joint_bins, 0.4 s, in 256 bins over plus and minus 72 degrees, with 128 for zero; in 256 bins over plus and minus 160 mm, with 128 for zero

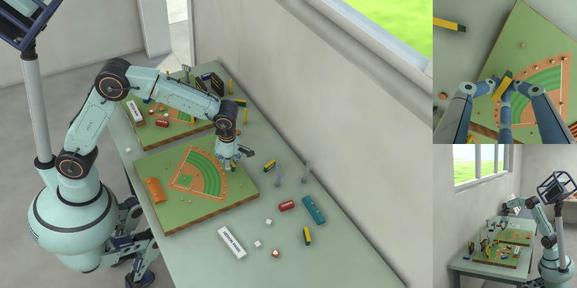R joints 43 16 90 13 63 144, 390 -332 76, 7 0 -100, -98 20 -7, 8, tips 0 -17 147, 6 6 144, -7 6 144. Torso joints 109. Base. Camera -184 -1012 1154, 41 54 -74, 79 -61 -1

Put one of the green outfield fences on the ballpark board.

133 123 137 129 124 148 0 128 128 128 128 128 128 128 128 128 128 128 128 128
